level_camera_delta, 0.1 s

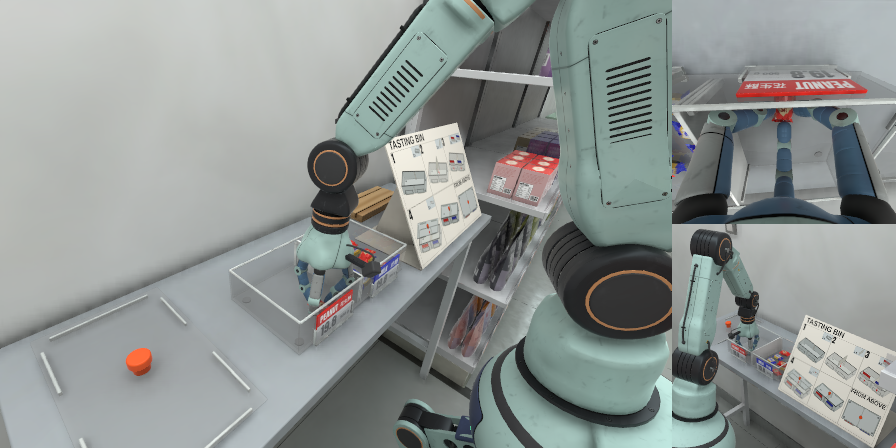R -1 385 432, -7 100 -4, -94 -8 -34, 22, tips 0 -20 146, 18 10 146, -14 8 145. Base. Camera 413, 4 47 88, 100 -8 0

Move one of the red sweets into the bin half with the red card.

R500501500500500500497t500501500i499499500m502499499 B500500500
